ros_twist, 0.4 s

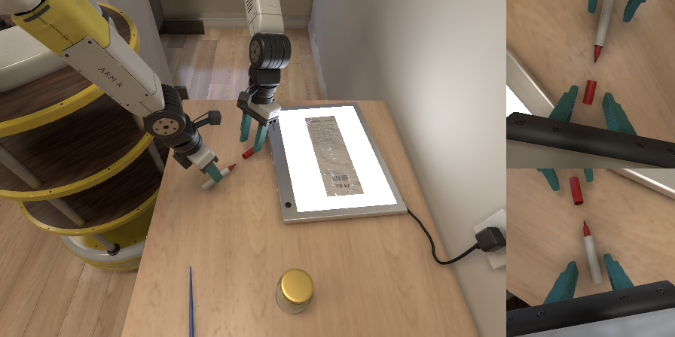R 481 195 50, 0 26 -97, 100 0 0, 46. L 481 341 50, 0 -26 -97, -100 0 0, 44. Camera 876 -18 646, -44 40 -80, 69 72 -1

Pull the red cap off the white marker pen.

right_twist: {linear: {x: -0.002, y: -0.040, z: 0.169}, angular: {x: 0.00, y: 0.00, z: 0.00}}
right_gripper: {position: 0.070}
left_twist: {linear: {x: 0.000, y: 0.038, z: 0.169}, angular: {x: -0.01, y: 0.00, z: 0.00}}
left_gripper: {position: 0.070}
